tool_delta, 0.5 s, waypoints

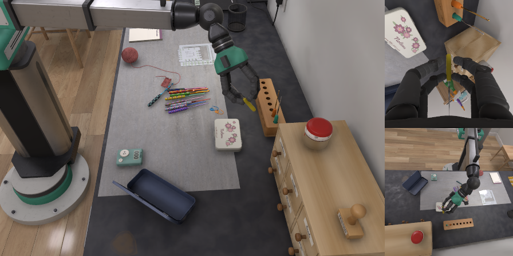R 140 633 700, 41 71 -57, 84 -54 -7, 16, tips 18 -15 147, 18 16 148, -18 12 144, -18 -12 144. Camera 801, -2 73 68, 100 3 0

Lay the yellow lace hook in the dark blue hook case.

R372464550499500564499t500500500i500500500m500495498r500504499
